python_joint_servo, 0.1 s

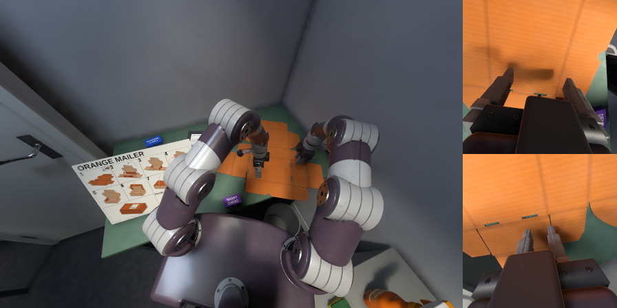R joints 9 44 23 70 6 45 -103, 535 -247 823, -1 7 -100, 100 0 -1, 30. L joints -28 41 12 94 15 30 -74, 443 -45 830, 0 -14 -99, -100 -1 0, 94. Torso joints 651. Base. Head 12 54. Camera 15 13 1517, 57 12 -81, 20 -98 0
right.servo_j([0.153, 0.767, 0.396, 1.220, 0.100, 0.782, -1.797])
right.gripper.move(0.030)
left.servo_j([-0.488, 0.722, 0.210, 1.634, 0.256, 0.516, -1.292])
left.gripper.move(0.094)
torso.move(0.651)
base.move(0.000, 0.000, 0.000)
head.move(0.202, 0.949)

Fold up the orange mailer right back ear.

right.servo_j([0.197, 0.912, 0.302, 1.044, 0.039, 0.892, -1.793])
left.servo_j([-0.457, 0.779, 0.190, 1.543, 0.325, 0.552, -1.374])
